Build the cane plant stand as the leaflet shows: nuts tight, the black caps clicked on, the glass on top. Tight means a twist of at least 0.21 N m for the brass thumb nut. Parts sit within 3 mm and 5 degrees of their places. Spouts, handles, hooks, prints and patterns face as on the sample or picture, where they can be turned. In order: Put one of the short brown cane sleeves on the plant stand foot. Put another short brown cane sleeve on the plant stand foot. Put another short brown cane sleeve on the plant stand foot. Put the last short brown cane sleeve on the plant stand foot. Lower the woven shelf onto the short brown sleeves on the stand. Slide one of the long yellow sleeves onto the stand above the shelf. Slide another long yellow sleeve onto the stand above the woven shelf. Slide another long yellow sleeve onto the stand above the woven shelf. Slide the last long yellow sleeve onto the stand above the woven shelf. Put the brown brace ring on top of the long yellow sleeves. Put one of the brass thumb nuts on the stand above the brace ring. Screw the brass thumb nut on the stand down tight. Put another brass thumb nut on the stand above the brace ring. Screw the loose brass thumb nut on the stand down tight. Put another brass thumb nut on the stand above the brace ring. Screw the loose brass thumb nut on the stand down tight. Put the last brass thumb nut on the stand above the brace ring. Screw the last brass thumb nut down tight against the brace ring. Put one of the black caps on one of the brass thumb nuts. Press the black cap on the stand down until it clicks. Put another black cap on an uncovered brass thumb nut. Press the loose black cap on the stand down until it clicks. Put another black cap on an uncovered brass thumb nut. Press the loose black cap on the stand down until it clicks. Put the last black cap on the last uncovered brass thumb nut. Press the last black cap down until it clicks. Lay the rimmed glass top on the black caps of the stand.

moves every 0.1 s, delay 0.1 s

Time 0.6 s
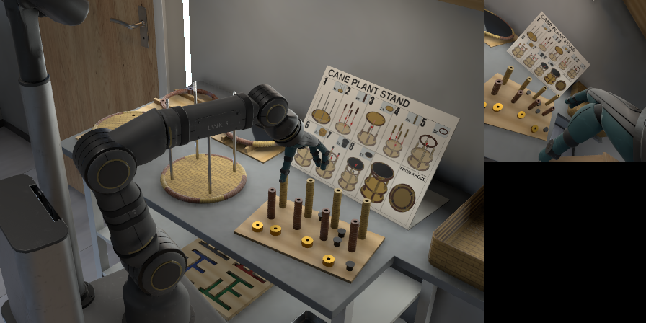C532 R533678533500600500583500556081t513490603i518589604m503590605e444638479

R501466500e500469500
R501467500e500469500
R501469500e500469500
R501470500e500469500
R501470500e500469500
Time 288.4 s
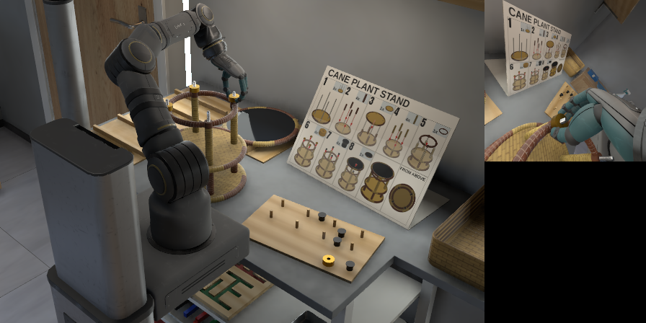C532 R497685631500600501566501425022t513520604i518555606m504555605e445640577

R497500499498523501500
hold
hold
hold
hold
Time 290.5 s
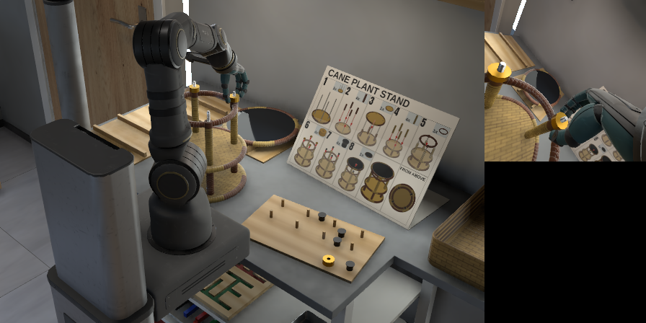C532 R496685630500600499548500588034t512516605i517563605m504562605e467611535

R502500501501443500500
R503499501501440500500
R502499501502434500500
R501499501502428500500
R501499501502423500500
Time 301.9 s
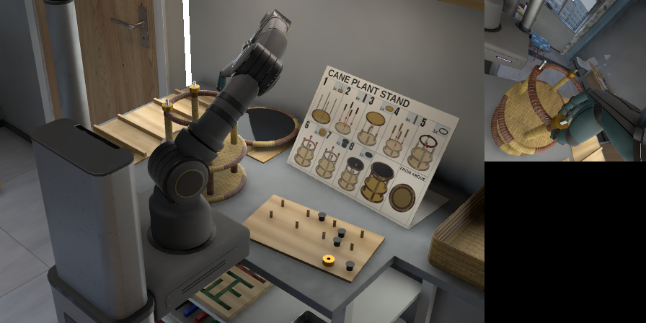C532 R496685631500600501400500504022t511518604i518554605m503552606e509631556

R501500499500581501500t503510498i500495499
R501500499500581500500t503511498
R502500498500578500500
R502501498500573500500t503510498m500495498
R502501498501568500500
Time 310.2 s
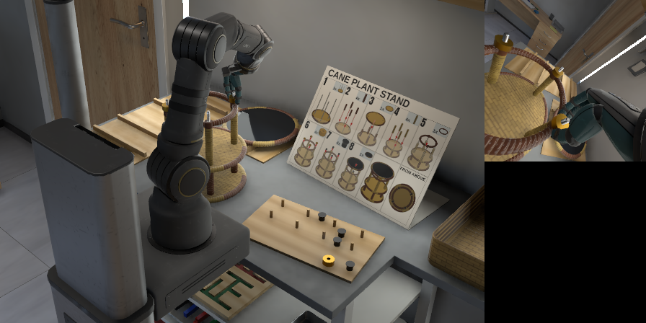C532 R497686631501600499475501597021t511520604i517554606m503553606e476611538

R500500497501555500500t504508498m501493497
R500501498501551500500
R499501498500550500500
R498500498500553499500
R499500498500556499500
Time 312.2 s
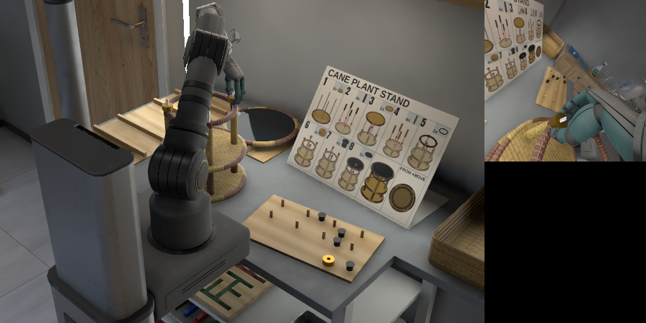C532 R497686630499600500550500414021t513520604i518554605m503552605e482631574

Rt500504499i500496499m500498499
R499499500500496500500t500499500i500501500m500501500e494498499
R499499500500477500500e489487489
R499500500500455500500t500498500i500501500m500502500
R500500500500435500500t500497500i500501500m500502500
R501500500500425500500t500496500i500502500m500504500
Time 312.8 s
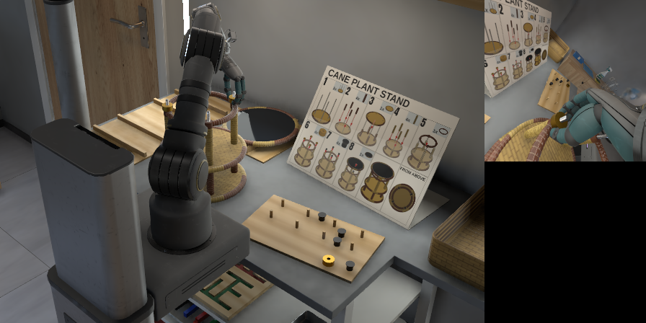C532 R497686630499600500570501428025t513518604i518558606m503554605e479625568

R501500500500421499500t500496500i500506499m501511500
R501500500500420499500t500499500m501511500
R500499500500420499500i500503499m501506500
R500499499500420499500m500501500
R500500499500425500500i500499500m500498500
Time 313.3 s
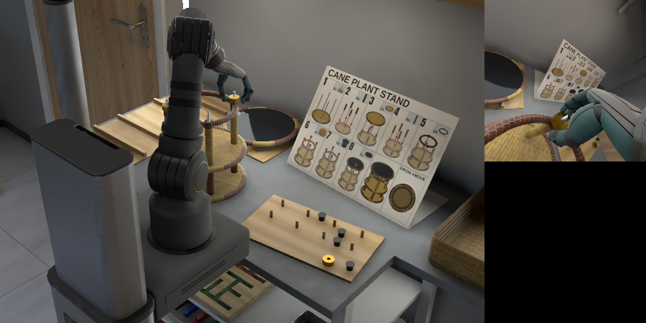C532 R497686631500600499598501521036t513515604i518563605m504564605e474613546

R499500499500430500500
R500499500501437500500
R501498501502443500500
R503498501502447499500
R504498501502449499500
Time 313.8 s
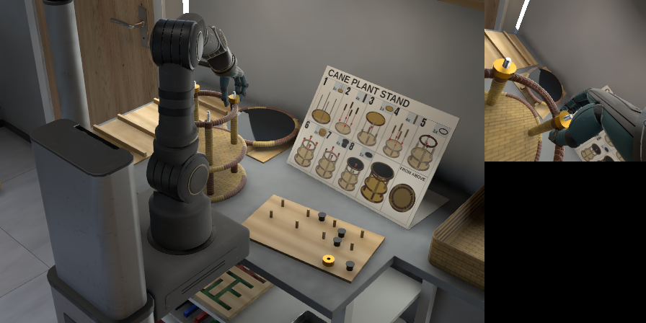C532 R496686630499600498547502588034t513516604i518563605m504563605e471610535

R503498501502448499500
R502498502502446500500
R500498502502441500500
R499500502502433501500t499503500
R498500501501426501500t500508499i500495500m500498500e544515535
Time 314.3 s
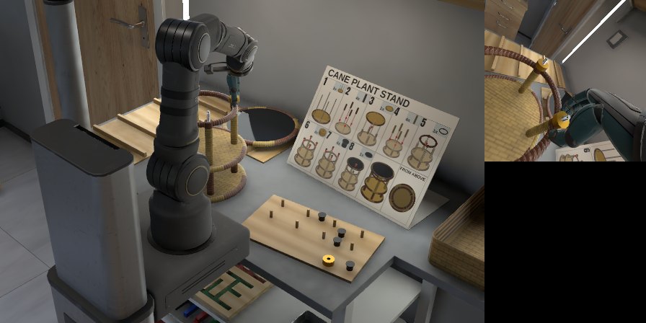C532 R497686630501600499489501599035t513516604i517564605m504563605e474611537

R500500501501422501500t499500500i500500501m500500501
R500499500501420501500m500501500
R501500499501419501500i500502500
R501500499500419501500t500498500
R502500499500419501500
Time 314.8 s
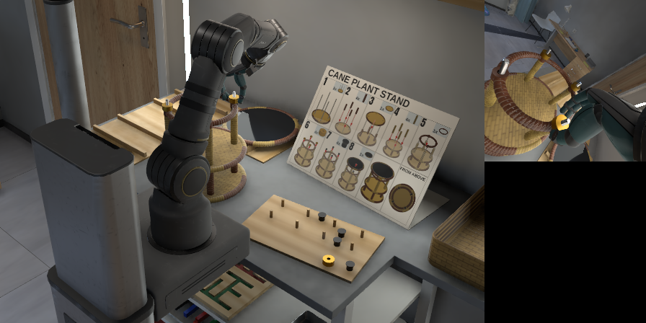C532 R496686631501600501407500536034t513516604i518563606m504563605e494622555

R502500499499429501500
R502500499499451500500
R501500499499473500500
hold
hold
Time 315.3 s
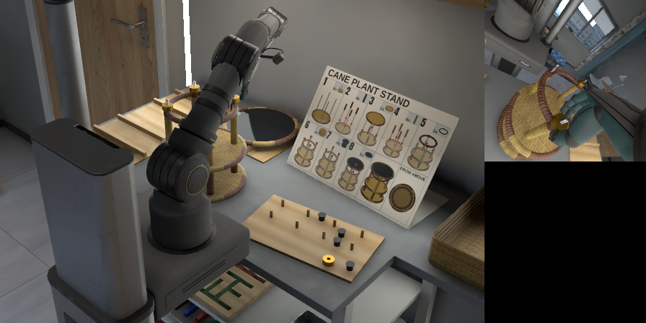C532 R496686631500600501406500465035t513516604i518563605m504563605e498633568

hold
hold
Rt500504500i500496500m500496500
Rt500505500i500495500
R501500499i500495500m500496500
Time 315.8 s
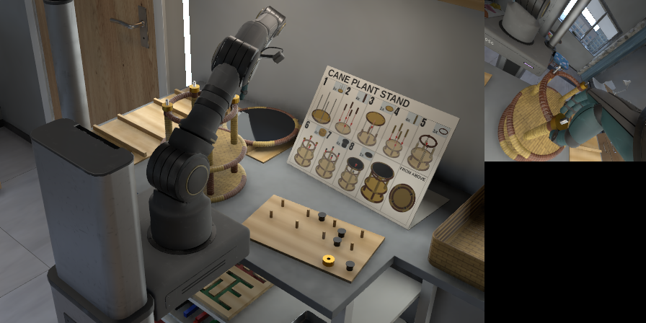C532 R496686631500600500407500462031t513517604i518561605m504561605e498633568

Rt500499500i500495500m500496500
Ri500495500m500496500
Ri500495500m500496500
Ri500495500m500496500
Ri500500499m500496500
Ri500501499m500496500
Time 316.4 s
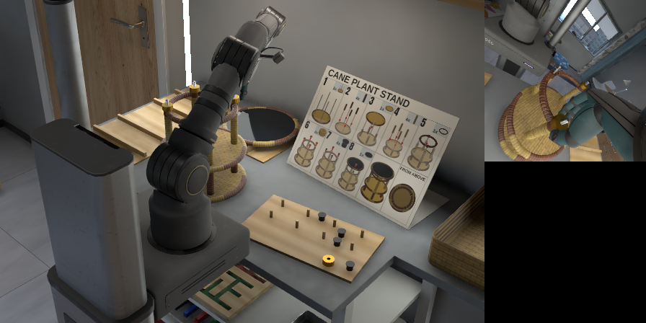C532 R496686630500600500407500462025t513516604i518554606m504554605e498633568

Ri500501500m500498500
Rt500505500i500496500m500500499
Rt501507499i500494499m500499499
R501500500500508500500
R501499500500530500500m500498499
R501499500500552500500t501507499i500494499m500497499
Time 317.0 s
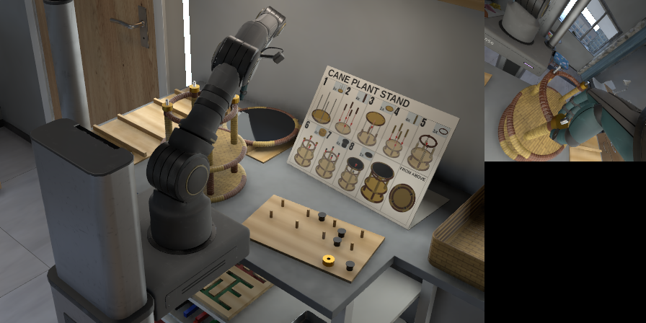C532 R496686630500600500407500463023t513518604i518554605m504553605e498633568

R501499499500569500500
R501499499500576500500t501508498i499494498
R501500499500579500500t501509498i499493498
R502500499501580500500t502511498m500497499
R502500499501581500500
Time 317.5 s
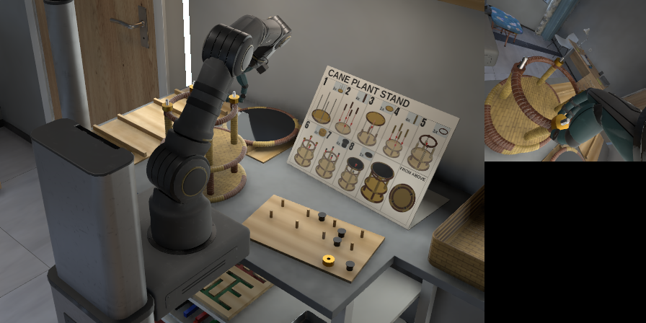C532 R496686631501600500408501540022t511518604i518552605m503553605e493620553

R502500499501579500500
R502500498500573500500t503510498
R502500498500566500500
R502500498501559500500
R503501498501554500500t504507499i499492498m501493498
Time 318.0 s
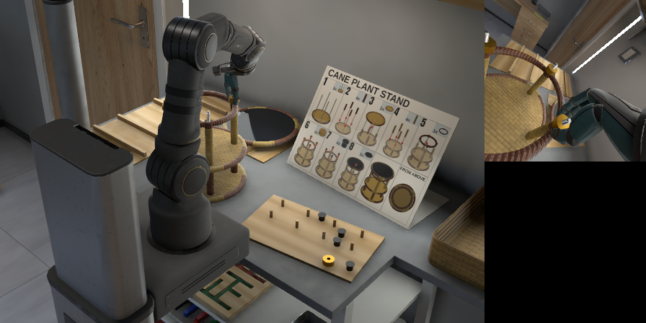C532 R496686631501600499483501598021t511521604i519553606m503555606e476611538

R502501498501550500500
R502502498501549500500i498492497m500491497
R501502498500551499500
R501502498500555499500
R501500498500561498500t501505499m501493498
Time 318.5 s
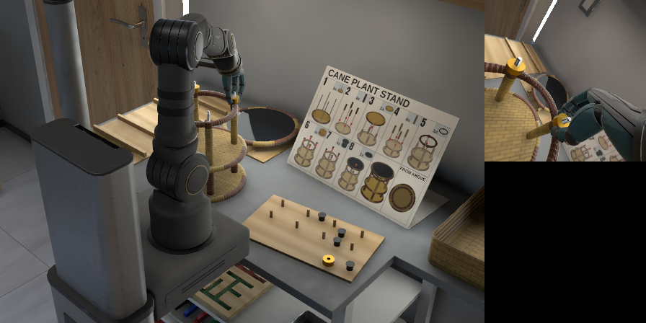C532 R496686631499600499554501584021t514522604i518555606m503556606e471610536

R502500498500568498500
R501500498500574498500t499504499m501492497
R501500497500578498500
R500500497500580498500t498505499
R499500497499581498500i500489497
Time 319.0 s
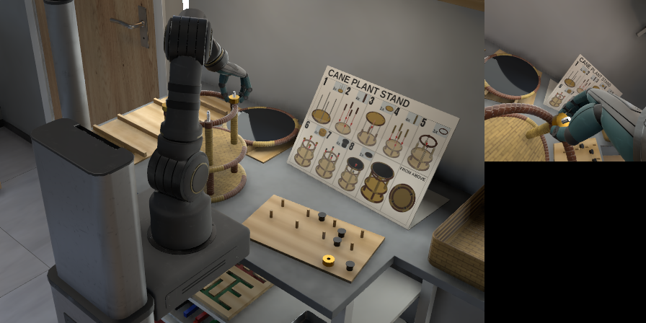C532 R497686631498600500599502511021t515521604i518555605m503555605e477616553

R498500497498581499500
R497500497498581499500
R497500497498570499500
R496501498498548499500t498507499i499492498m500496499
Rt498508498m500495498
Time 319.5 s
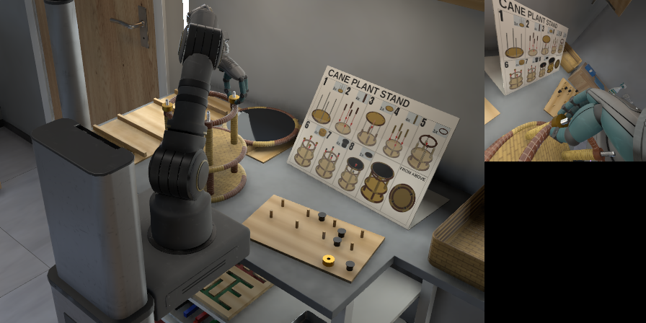C532 R498686631499600501562501422021t514520604i519553605m503553605e481629572

hold
R497501499
hold
hold
R497500499t499504499i499495498m500498499
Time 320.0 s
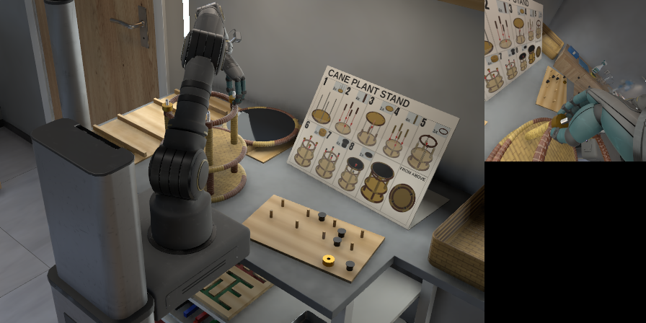C532 R498686630500600500550500413021t513520604i519553606m503553605e481631574

R497500499499496501500t500501500i500499500m500499500
R497500499499479501500t500499500i500501500m500501500
R497500499500458500500t500498500i500502500m500502500
R498501499500441500500t499497500i500502500m500503500
R499501500500432500500t499497500i500502500m500503500
R500500500499428500500t499496500i499507499m500509501
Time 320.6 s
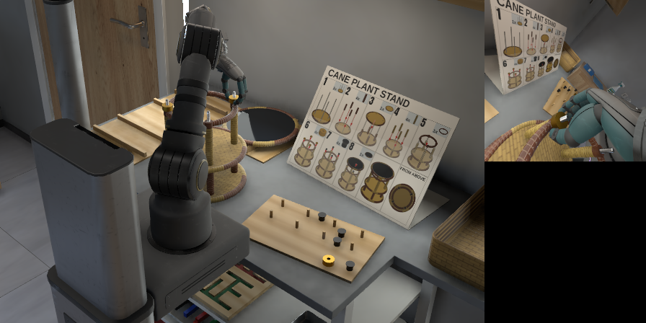C532 R497686630499600500579501439026t514517604i519558606m503555604e479626569

R501500500499427499500t499498500i499507499m500510501
R500499500500427499500t499500500i499505499m500506500
R500499499500427499500i499501500m500501500
R500499499500427500500i500499500
R500500499500431500500
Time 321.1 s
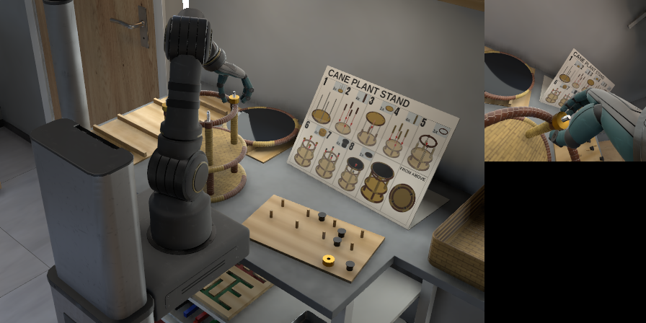C532 R497686630500600499593501537035t513516604i518564605m503563605e474612545

R500499500501448500500i500499500
hold
R502498501
hold
hold
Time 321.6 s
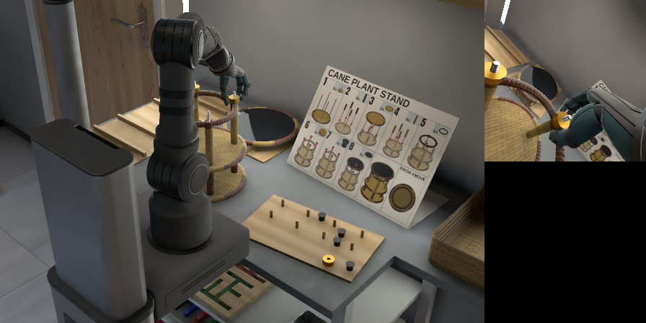C532 R497686630500600500567500574034t513516604i518563605m503563605e471610537

hold
R501500500500500500500
Rt500502500i500498500m500498500
Rt500504500i500496500m500495500
Ri500496500
Rt500504500i500496500m500495500
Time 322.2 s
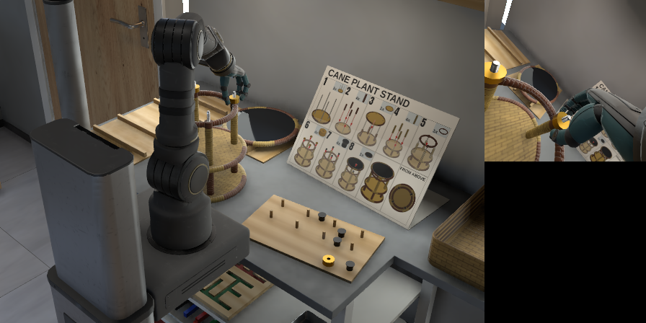C532 R497686630500600500567500574029t513518604i518560605m503560605e471610537

Ri500495500m500495500
Rt500503500i500501500m500498500
Rt500503501i500501500m500501500
Rt500499500i500498499m500499499
Rt500503499i500494499m501497499
Rt501507498i500492499m501495499
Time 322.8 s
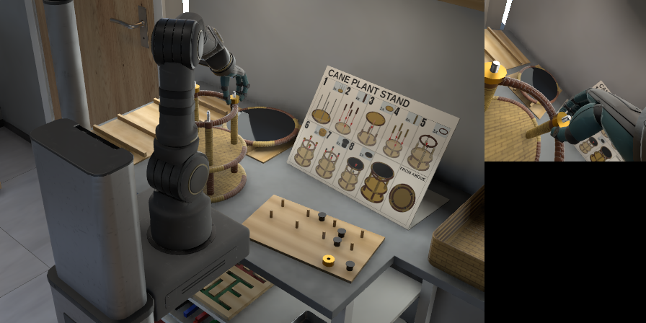C532 R497686631500600500567500574024t513521604i518558605m503557605e471611537

R500500499500503500500t501509498i499492499
R500500499500519500500
R500500499500538500500t501509498i499492498m500495499
R501500499500554500500
R501500499500563499500
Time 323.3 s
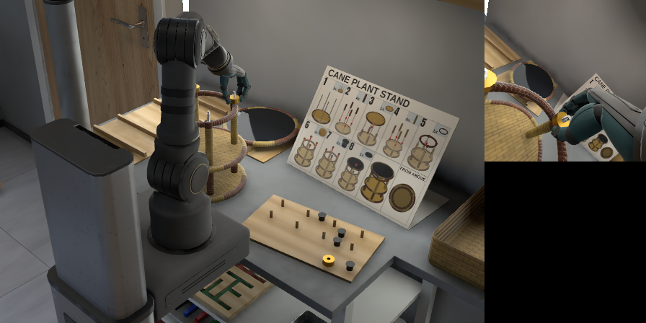C532 R497686631500600499580501559022t513523604i518558606m504557606e472611539

R501499499500567499500e518518551
R500499498500565499500
R500500498500549499500
hold
Rt503507498i499493498
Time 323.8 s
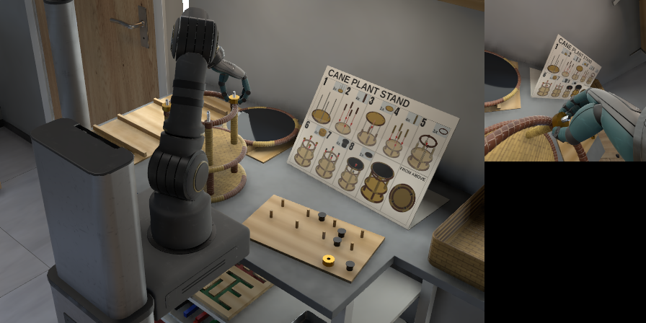C532 R497686631500600500599500487021t511523604i518557605m504556606e478617555

R500499498500505500500t503508498
hold
Rt504509498m500496498
R500500498500503500500t504511498i499491498m500495498
R499499498500519500500t505518495i499486496m500493497
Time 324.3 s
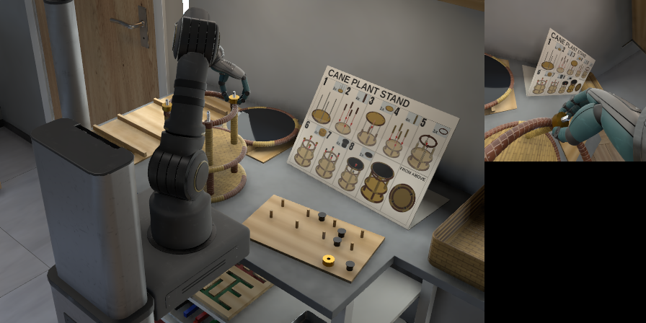C532 R497686631500600500598500479021t512523604i518557605m503556605e478618558

R499499498500537500500t505519494
R499499499500552500500i499485495m500493497
R499500499499556500500
R499500498499544500500
hold
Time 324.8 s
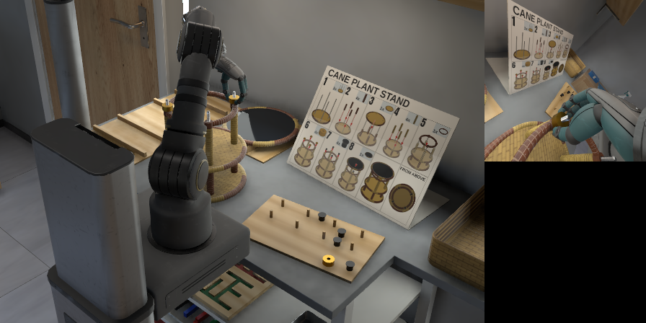C532 R497686631500600499573500431019t510523604i520556605m503555604e480626570

R498500498500513500500
Rt508519493
hold
R498500498500501501500
Rt507515496i498490497m500495499
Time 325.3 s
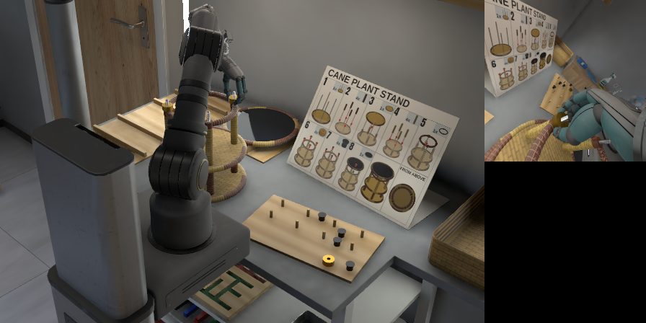C532 R497686631500600499565499424019t510523604i520555605m503555604e480628572

R498499498t502505499i499497499m500498500
R499499498500498501500t500499500i500501500m500501500
R499499498500484501500t500499500i500501500m500502500
R501500499501467501500t500498500i500501500m500503500
R501500499501454500500t500498500i500501500m500503500e498475468
R502500499501449500500t500495500i499504500m500505501
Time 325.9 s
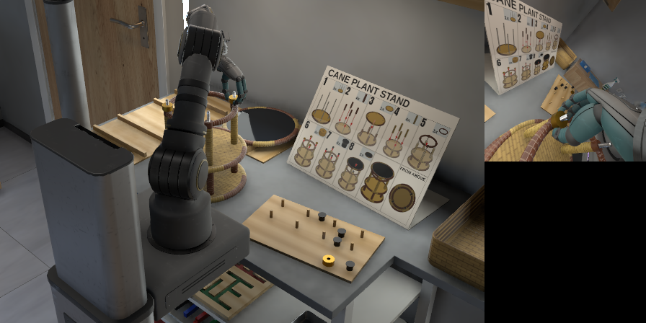C532 R496686630499600499577500436024t510521604i521559606m503557604e479624567

R501499499500460500500t501495500i498504500m500506501
Rt502497501
Rm500502500
R501500500i499500500
Rt501500500
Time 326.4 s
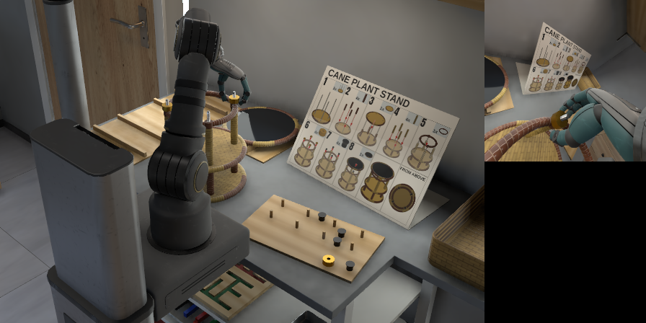C532 R496686630500600499596500472034t512516605i519563606m503563605e479619560

hold
hold
hold
hold
R502499499
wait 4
Rt500505500i500494500m500495500
hold
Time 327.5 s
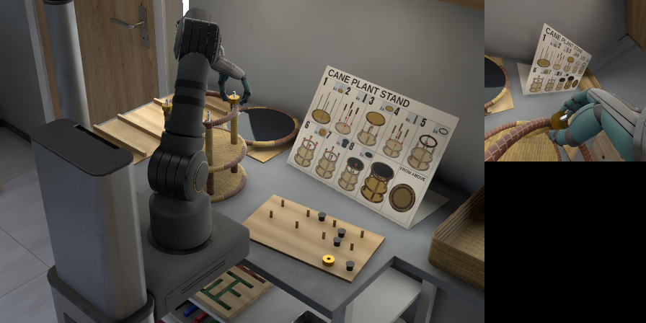C532 R497686630500600499596500472033t512516605i518562606m503563605e479619560

Rt500505500i500494500
Rt500505500i500496500m500495500
Rt500500499i500499500
Rm500495500
Rt500499500m500495500
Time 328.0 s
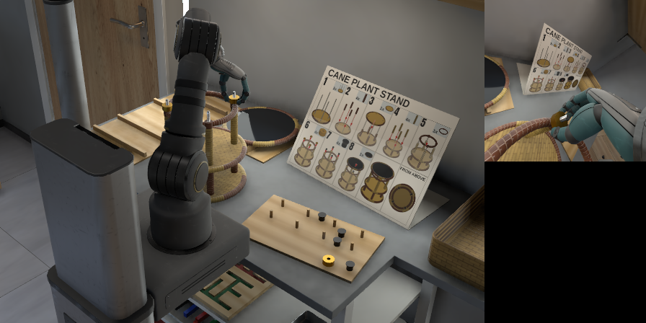C532 R497686630500600499596500472023t513521604i518558606m503555605e479619560

Rt500504500i499495499m500499500
Rt501511498i499490498m500498499
Rt502518495i499486496m501495497
R500500500500509500500t502516495i499487496
R500500500500524500500
R499500500500540500500m500496498
R499500500500550500500i500488496
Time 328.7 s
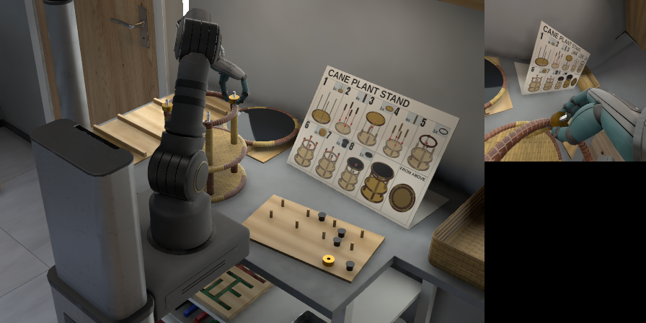C532 R497686630500600499594500466020t512522604i518556606m504553605e479620561

R499500500500546500500t504515496
R499500499500532500500t507517495i499486495m500495498
Rt509519494i498485495m500494498
Rt512520494
Ri498484495
